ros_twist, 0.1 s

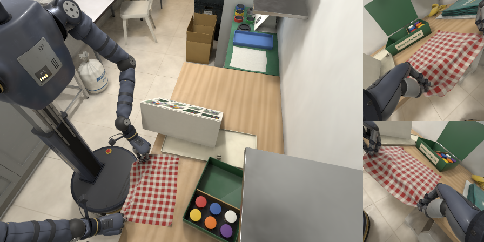R 423 -309 22, -6 21 -98, 90 43 4, 0, tips 16 43 124, 25 47 125, 6 49 126, -11 43 56, -22 42 51. L 404 -23 21, 0 -21 -98, -98 20 -4, 0, tips 12 -39 125, 26 -46 124, 7 -52 126, -10 -43 56, -22 -42 51. Base. Camera 735 -415 1002, -17 57 -81, 96 29 0

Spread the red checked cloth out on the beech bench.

right_twist: {linear: {x: -0.041, y: -0.007, z: -0.011}, angular: {x: 0.13, y: 0.06, z: -0.04}}
right_gripper: {position: 0.000}
right_thumb: {thumb_x: 0.000, thumb_y: 0.000, thumb_z: 0.000}
right_index: {index_x: 0.000, index_y: 0.000, index_z: 0.000}
right_middle: {middle_x: 0.000, middle_y: 0.000, middle_z: 0.000}
right_ring: {ring_x: 0.000, ring_y: 0.000, ring_z: 0.000}
right_little: {little_x: 0.000, little_y: 0.000, little_z: 0.000}
left_twist: {linear: {x: -0.089, y: -0.002, z: -0.010}, angular: {x: -0.12, y: 0.02, z: 0.01}}
left_gripper: {position: 0.000}
left_thumb: {thumb_x: 0.000, thumb_y: 0.000, thumb_z: 0.000}
left_index: {index_x: 0.000, index_y: 0.000, index_z: 0.000}
left_middle: {middle_x: 0.000, middle_y: 0.000, middle_z: 0.000}
left_ring: {ring_x: 0.000, ring_y: 0.000, ring_z: 0.000}
left_little: {little_x: 0.000, little_y: 0.000, little_z: 0.000}
cmd_vel: {linear: {x: 0.000, y: 0.000}, angular: {z: 0.00}}
